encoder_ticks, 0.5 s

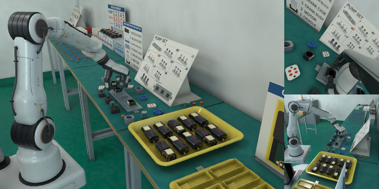R joints -30 7 111 -51 51 56, 583 217 23, -4 -1 -100, 96 -27 -3, 14, tips 24 41 154, 25 90 156, 9 64 89, -15 61 80, -31 60 72. Torso joints 308. Base. Camera -145 -846 585, 59 69 -42, 76 -65 -2
1703,2123,3313,1466,2624,2688,14,24,41,154,25,90,156,9,64,89,-15,61,80,-31,60,72,308,0,0,2048

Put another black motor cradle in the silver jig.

1703,2123,3313,1466,2623,2688,23,23,35,155,24,95,156,9,64,90,-15,60,80,-31,59,72,308,0,0,2048
